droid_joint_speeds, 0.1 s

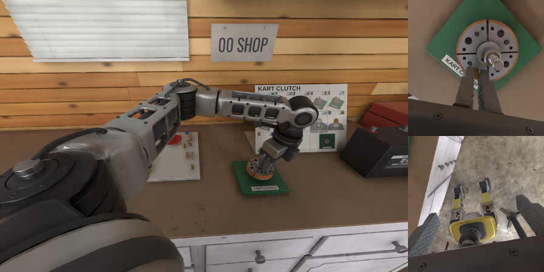R joints 137 27 -84 87 -46 116 -107, 325 -104 433, 0 0 -100, 0 -100 0, 110. L joints 91 39 -93 91 85 -94 136, 490 213 88, 1 16 -99, 99 -11 0, 8. Torso joints 450. Base. Head 50 33. Camera 97 68 443, 54 64 -54, 77 -64 0

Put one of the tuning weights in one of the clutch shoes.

[0.00, 0.00, 0.00, -0.01, 0.00, 0.01, 0.00, 0.00, -0.04, -0.01, -0.04, -0.02, -0.03, 0.07, 0.01, 1.00, -0.003, 0.000, 0.000, 0.00, 0.00, 0.00]
